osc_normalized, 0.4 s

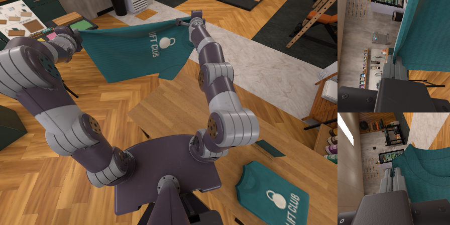R 709 -311 545, 95 -28 -16, -17 0 -99, 6. L 706 314 541, 98 1 -18, -18 1 -98, 4. Base. Camera 4 -14 862, 44 -10 -89, -21 -98 0

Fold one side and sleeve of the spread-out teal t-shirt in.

[0.003, 0.001, -0.001, 0.000, 0.000, 0.000, 0.85, 0.002, -0.003, -0.001, 0.000, 0.000, 0.000, 0.99, 0.044, 0.167, -0.253]
